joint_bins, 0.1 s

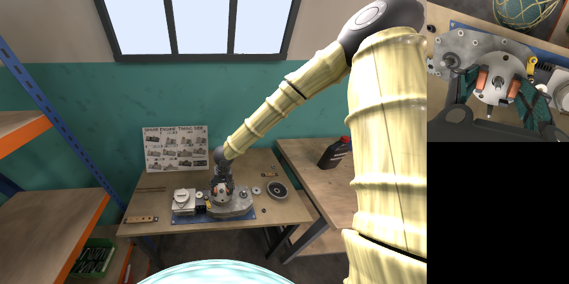R joints 131 17 31 128 -75 -35 83, 551 -78 950, 1 0 -100, 1 100 0, 80. Torso joints 713. Camera 137 -7 1574, 79 -6 -61, -7 -100 0

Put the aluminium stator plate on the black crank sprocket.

127 128 127 128 127 129 129 159 128
